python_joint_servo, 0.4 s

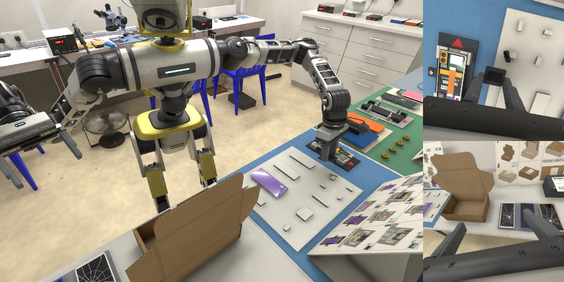R joints -30 35 74 143 -82 85 -20, 287 -358 250, 78 36 -52, 45 -89 5, 110. L joints 49 86 -62 109 -106 73 36, 383 443 62, 15 9 -98, 19 -98 -6, 37. Torso joints 371. Base. Camera 766 -195 609, -71 33 -62, 42 91 0
right.servo_j([-0.525, 0.610, 1.286, 2.496, -1.432, 1.476, -0.349])
right.gripper.move(0.110)
left.servo_j([0.854, 1.498, -1.080, 1.910, -1.844, 1.281, 0.635])
left.gripper.move(0.037)
torso.move(0.371)
base.move(0.000, 0.000, 0.000)

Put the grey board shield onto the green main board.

left.servo_j([0.836, 1.487, -1.069, 1.565, -1.640, 1.334, 0.272])
left.gripper.move(0.035)
